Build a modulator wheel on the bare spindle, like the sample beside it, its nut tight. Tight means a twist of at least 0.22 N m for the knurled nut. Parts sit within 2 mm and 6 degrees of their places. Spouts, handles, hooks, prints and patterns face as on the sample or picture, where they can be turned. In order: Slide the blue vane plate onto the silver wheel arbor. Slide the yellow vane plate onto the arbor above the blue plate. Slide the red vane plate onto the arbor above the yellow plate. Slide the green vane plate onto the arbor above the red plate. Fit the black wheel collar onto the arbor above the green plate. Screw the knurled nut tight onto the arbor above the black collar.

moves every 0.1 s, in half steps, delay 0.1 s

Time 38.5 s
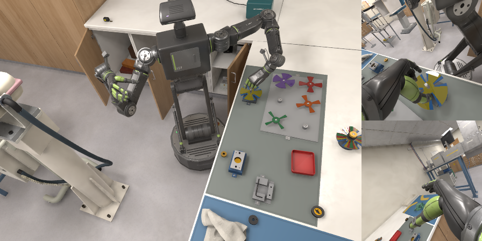C552 R412694449593522472480467408096t515488623i521606624m504606625r487607622l472604602e376768486 L563791526488596524591501542046t515495624i515411626m506457574r490459566l478461559e593728594

Le495536505
Le494536503
Le492542503
Le492542501
Le490546502
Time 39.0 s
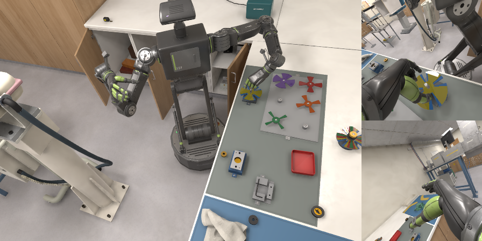C552 R412694449593522472480467408096t515488623i521606624m504606625r487607622l472604602e377768487 L563791526488596524591501542046t515495624i515411626m506457574r490459566l478461559e591741595

Le489548498
Le487550498
Le487550494
L498498502e484552493
L498498502502500502500e484554489
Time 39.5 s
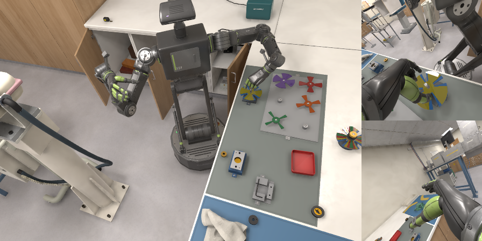C552 R412694449593522472480467408096t515488623i521606624m504606625r487607622l472604602e376768487 L563791526489597523591500542046t515495624i515411626m506457574r490459566l478461559e588752595

Le482556487
L498498500e484546489
Le492522491
hold
hold
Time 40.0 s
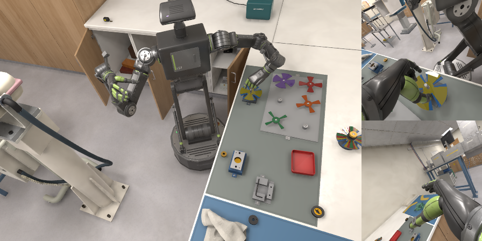C552 R412694449593522472480467408096t515488623i521606624m504606625r487607622l472604602e376768487 L563791526488596524591501542046t515495624i515411626m506457574r490459566l478461559e584764592

L531500505500486500500e499484518
L562498507500470500500e500466533
L575498509500464498500e500462533
L579498509500464498500e499466529
L578498507498466498500e497480519
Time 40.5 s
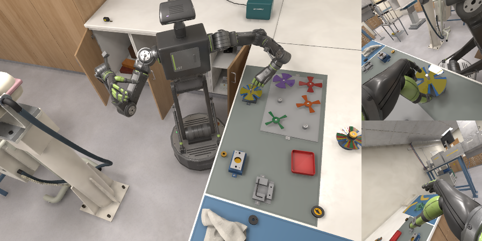C552 R412694449593522472480467408096t515488623i521606624m504606625r487607622l472604602e376768487 L576791527483596521580500560046t515495624i515411626m506457574r490459566l478461559e584757599

L576496507500466498500e496494511
L574496507500464500500e497500505
L576498507500464500500e498500502
L576500507500464498500e500500500
L574498507502466498500e504496497
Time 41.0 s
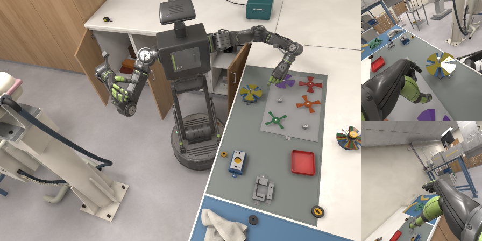C552 R412694449593522472480467408096t515488623i521606624m504606625r487607622l472604602e377768487 L598791528477596514555501584046t515495624i515411626m506457574r490459566l478461559e584756600

L574496507502466498500e505496495
L574496507500464498500e507496493
L574498507500464500500e508496490
L574498507500466500500
L574498505500466498500
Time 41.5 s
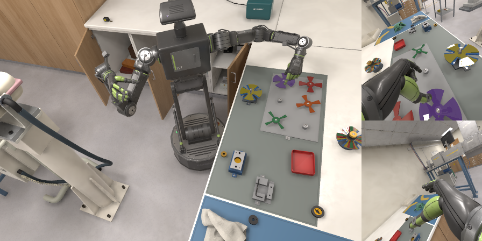C552 R412694449593522472480467408096t515488623i521606624m504606625r487607622l472604602e376768487 L617790530474596507527500596046t515495624i515411626m506457574r490459566l478461559e585755599

L574496505502464498500
L574496507502464498500
L572498508500466498500
L572504508500464498500
L572510506502464498500
